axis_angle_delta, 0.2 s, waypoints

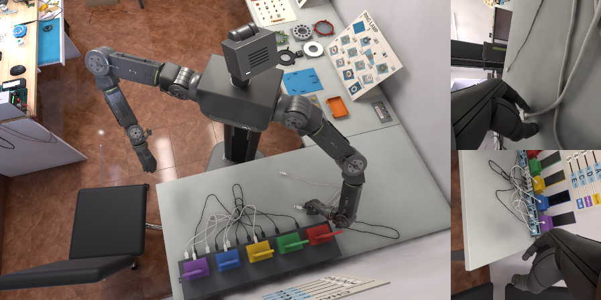R 337 -340 966, 39 -18 -90, 42 91 0, 15, tips 13 20 105, 13 59 105, 6 37 62, -8 34 55, -18 33 50. L 265 437 792, 35 -46 -81, 79 61 0, 11, tips 12 -23 105, 12 -56 106, 6 -36 63, -8 -34 55, -18 -33 50. Base. Camera 585 119 2103, -36 -12 -93, -30 95 -1

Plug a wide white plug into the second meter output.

right position: 0.0 0.0 0.0; thumb: 0.0 0.0 0.0; index: 0.0 0.0 0.0; middle: 0.0 0.0 -0.1; ring: 0.0 0.0 0.0; little: 0.0 0.0 -0.1
left position: 0.0 0.0 -0.1; rotation: 0.54 0.47 -0.70 0.1; gripper: 0.3; thumb: 0.1 -0.6 0.0; index: 0.1 0.8 0.0; middle: 0.0 0.0 0.0; ring: 0.0 0.0 0.0; little: 0.1 0.0 0.0
base: 0.0 0.0 0.0
